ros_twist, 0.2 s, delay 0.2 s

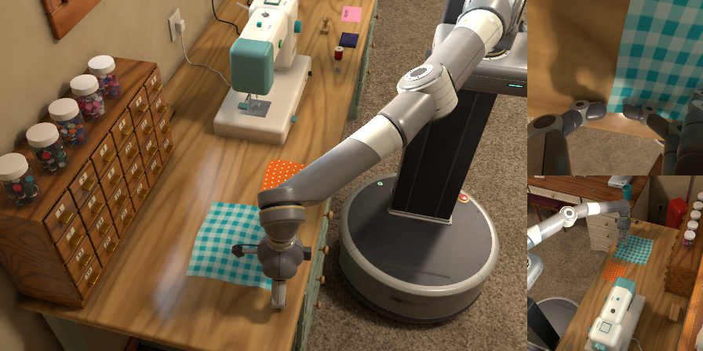R 722 -376 4, 0 0 -100, -98 -18 0, 22, tips 0 -25 158, 30 121 160, 0 21 160, -30 125 157. Camera 1350 -233 1022, -68 -19 -71, -26 97 -1

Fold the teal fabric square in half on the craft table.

twist: {linear: {x: -0.013, y: -0.003, z: -0.001}, angular: {x: 0.00, y: 0.00, z: 0.00}}
gripper: {position: 0.010}
thumb: {thumb_x: 0.000, thumb_y: 0.016, thumb_z: 0.001}
index: {index_x: 0.000, index_y: 0.000, index_z: 0.000}
middle: {middle_x: 0.000, middle_y: -0.014, middle_z: -0.001}
ring: {ring_x: 0.000, ring_y: 0.000, ring_z: 0.000}
